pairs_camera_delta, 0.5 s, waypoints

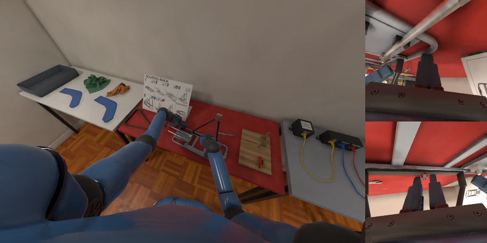R 159 108 893, -4 -17 98, -100 4 -3, 16. L 19 36 963, 70 43 57, -2 -79 62, 0. Base. Camera 805, 0 -62 -78

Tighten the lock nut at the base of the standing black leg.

R: position x=+0 y=+0 z=+2 rotation rx=+0.0 ry=-2.5 rz=-3.1 grip=-16 | L: position x=+0 y=+4 z=+5 rotation rx=-0.1 ry=-0.4 rz=+0.2 grip=+1 | base forward=+0 left=+0 turn_left=+0.0
